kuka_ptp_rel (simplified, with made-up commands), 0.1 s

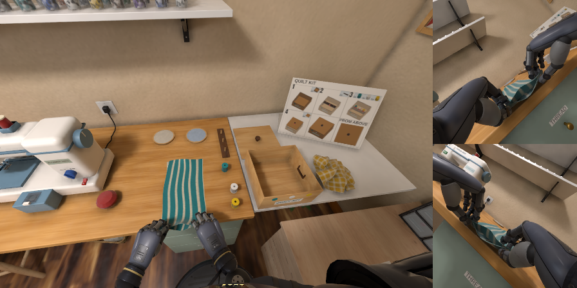R joints -9 27 -68 111 -82 -46 90, 313 30 19, 62 28 -73, 67 30 68, 1, tips 17 45 123, 25 60 126, 4 62 122, -12 61 122, -28 60 110. L joints -18 55 -57 119 -95 -43 120, 314 144 23, 63 -28 -72, -66 30 -69, 0, tips 15 -40 124, 20 -56 127, 4 -53 125, -12 -49 121, -27 -49 110. Torso joints 697. Base. Head -8 48. Camera 128 -11 657, 66 -9 -74, -14 -99 0

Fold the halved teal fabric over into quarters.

R: PTP_REL {A1 -0.03, A2 0.02, A3 0.05, A4 0.23, A5 0.19, A6 0.00, A7 -0.29}
R: GRIP(0.0)
L: PTP_REL {A1 -0.05, A2 0.12, A3 0.09, A4 0.26, A5 0.22, A6 0.02, A7 -0.22}
